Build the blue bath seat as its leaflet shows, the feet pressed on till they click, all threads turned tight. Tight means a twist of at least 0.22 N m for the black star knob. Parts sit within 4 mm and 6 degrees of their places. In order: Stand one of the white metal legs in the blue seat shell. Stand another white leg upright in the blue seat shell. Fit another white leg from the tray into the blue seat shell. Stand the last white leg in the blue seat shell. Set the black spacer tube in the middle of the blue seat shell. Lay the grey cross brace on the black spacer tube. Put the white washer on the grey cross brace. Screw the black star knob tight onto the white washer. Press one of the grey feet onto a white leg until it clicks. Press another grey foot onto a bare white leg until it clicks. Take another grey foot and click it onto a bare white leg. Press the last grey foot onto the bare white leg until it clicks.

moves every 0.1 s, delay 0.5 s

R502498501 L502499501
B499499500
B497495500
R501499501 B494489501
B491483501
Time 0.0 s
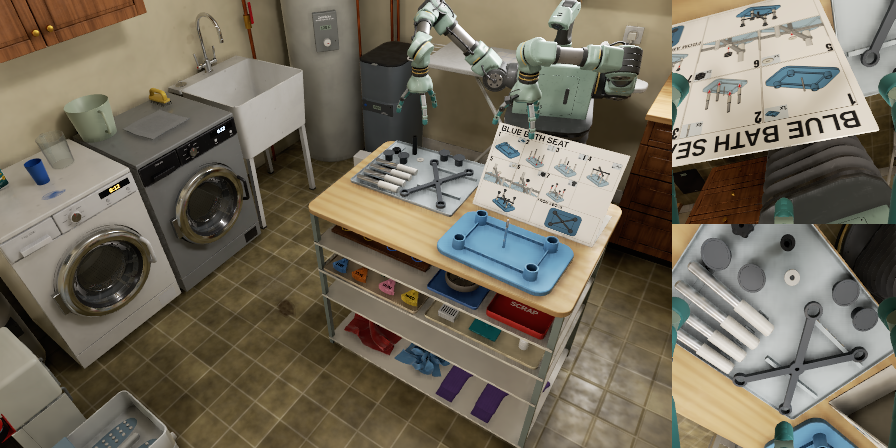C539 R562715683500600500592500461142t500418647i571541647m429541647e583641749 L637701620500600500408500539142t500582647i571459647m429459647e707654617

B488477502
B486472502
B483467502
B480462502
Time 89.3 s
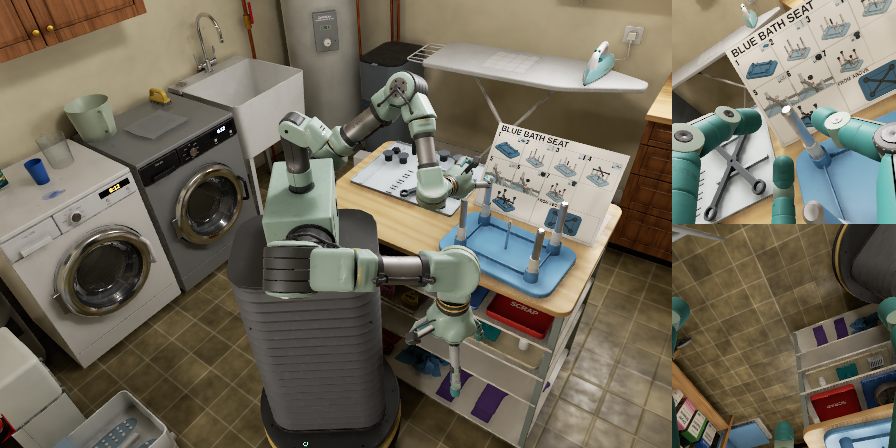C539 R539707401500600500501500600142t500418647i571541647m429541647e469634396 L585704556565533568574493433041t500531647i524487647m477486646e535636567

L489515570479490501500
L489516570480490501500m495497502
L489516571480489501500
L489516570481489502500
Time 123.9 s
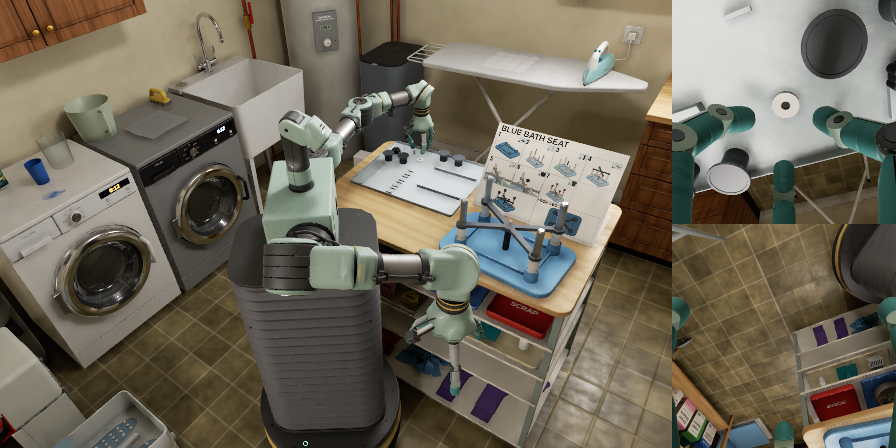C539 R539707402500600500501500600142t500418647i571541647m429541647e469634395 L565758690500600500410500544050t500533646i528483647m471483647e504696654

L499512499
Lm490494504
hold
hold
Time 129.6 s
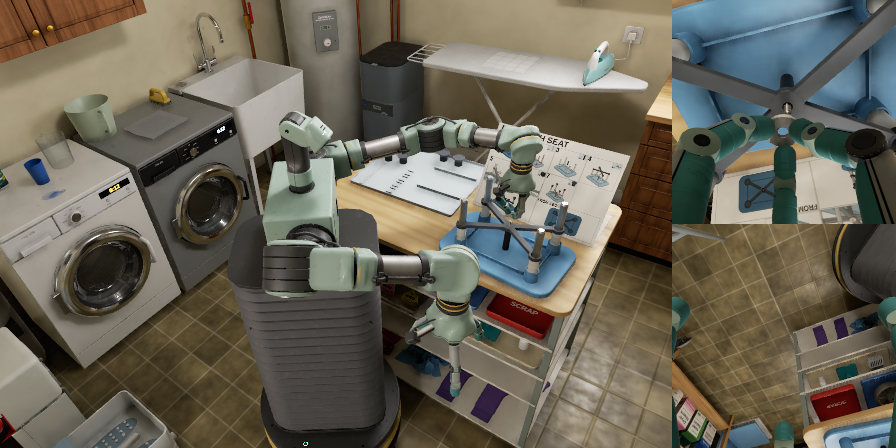C539 R539707402500600500501500600142t500418647i571541647m429541647e469634396 L614732542500600500410500543015t500513646i515492646m486493646e556684582

L498498502
L497499503
L497499504
L498499503
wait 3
L497505501
L496511501
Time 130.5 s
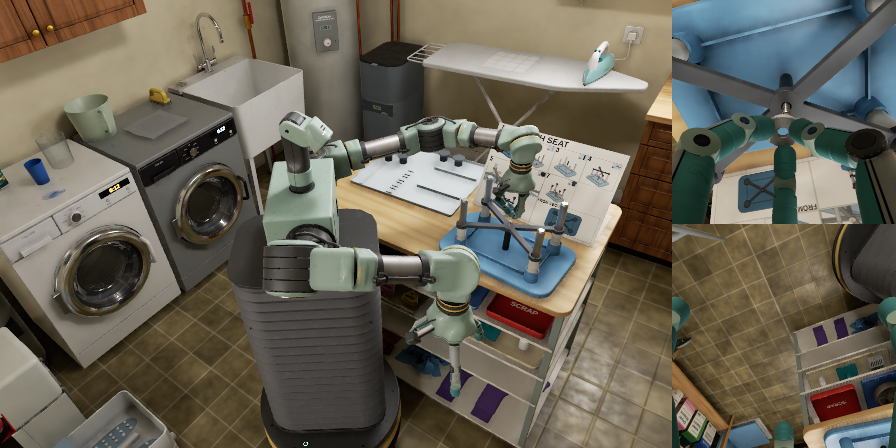C539 R539707402500600500501500600142t500418647i571541647m429541647e469634396 L613732542500600500410500543015t500513646i515492646m486493646e556684583

L496515502
L496514502
L497511502
L498508501
L498505501
hold
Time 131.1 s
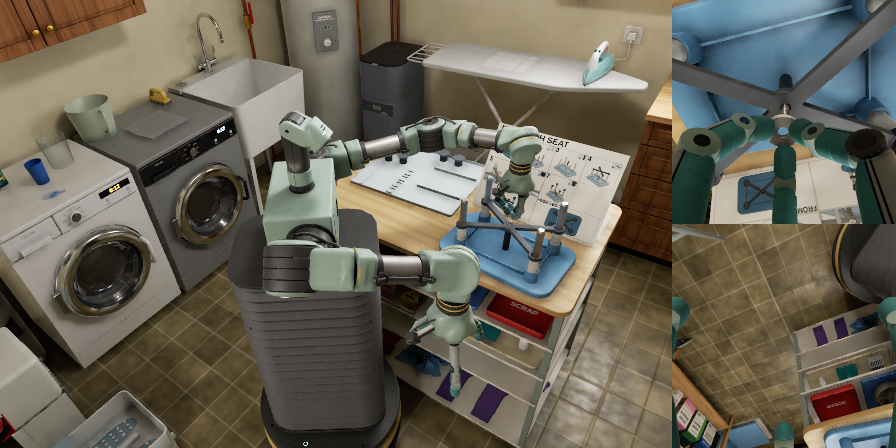C539 R539707401500600500501500600142t500418647i571541647m429541647e469634396 L613733542500600500410500544015t500513646i515492646m486493646e556685584

hold
hold
L499503501
L499507501
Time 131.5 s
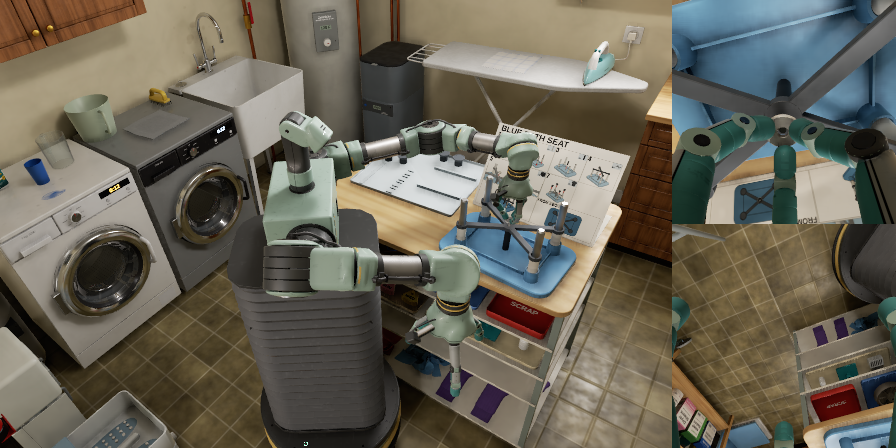C539 R539707402500600500501500600142t500418647i571541647m429541647e469634396 L613738543500600500410500543015t500513646i515492646m486493646e556688585

L499510501
L499509501
hold
hold
L498500501
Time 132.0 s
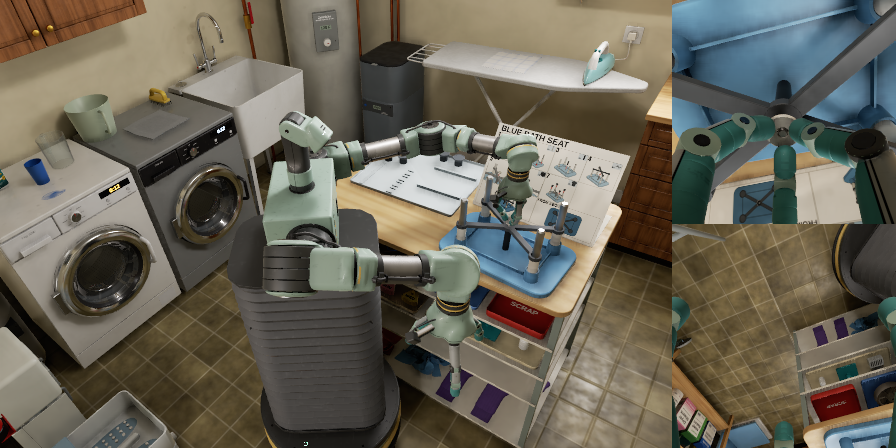C539 R539707401500600500501500600142t500418647i571541647m429541647e469634396 L613739543500600500410500543015t500513646i515492646m486493646e556689585

hold
hold
Lt500494497
Lt500500498i495503497m505502497
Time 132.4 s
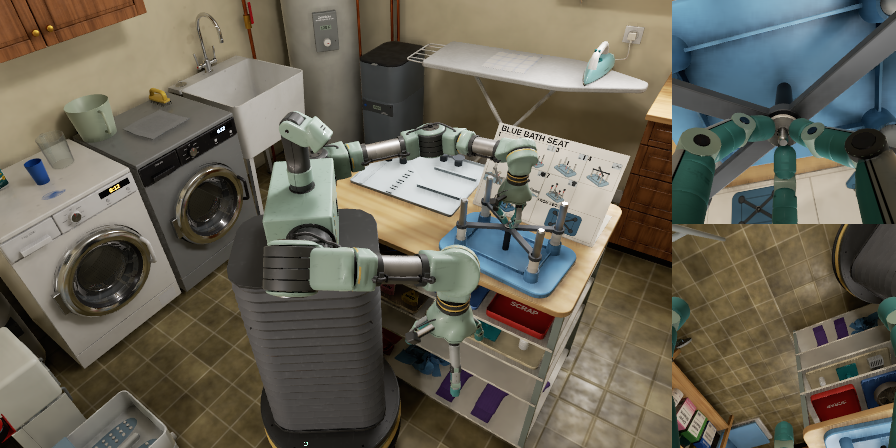C539 R539707401500600500501500600142t500418647i571541647m429541647e469634396 L613742543500600500410500543015t500513646i515492646m486493646e556690586

Lt500511500i506497499m495496499
Lt500518501i512493501m488492501
Lt500517501i514491501m486491501
Lt500509501i509494501m491494501
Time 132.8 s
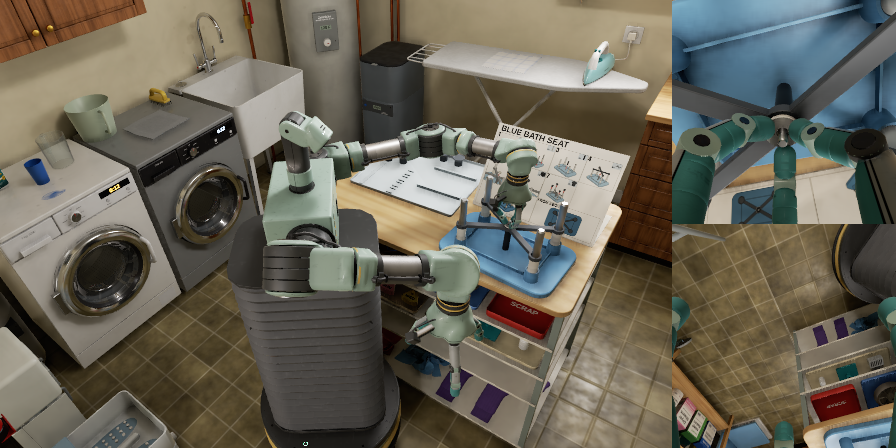C539 R539707401500600500501500600142t500418647i571541647m429541647e469634396 L613742543500600500410500544015t500513646i514492646m485493646e556690586

hold
hold
L499496501
L499487501
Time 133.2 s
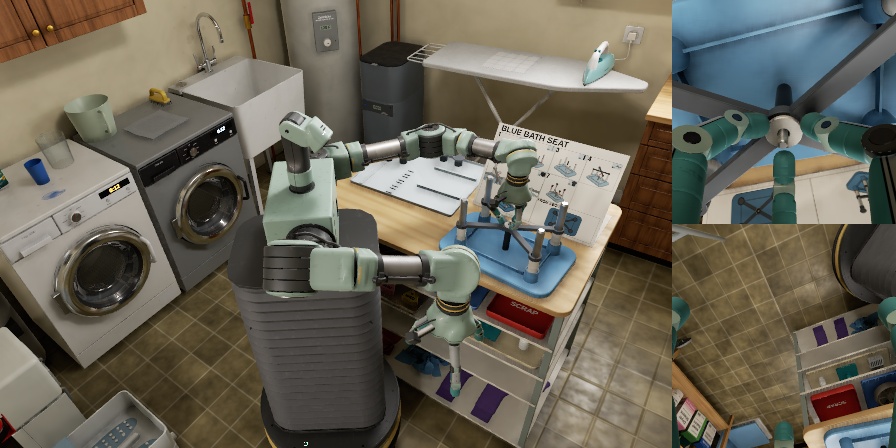C539 R539707401500600500501500600142t500418647i571541647m429541647e469634396 L613742543500600500410500544034t500526646i521488646m479488646e556691586

L498475503
L494465511500499500500
L490459521500498500500
L484457535500495500500
L480457546500494500500
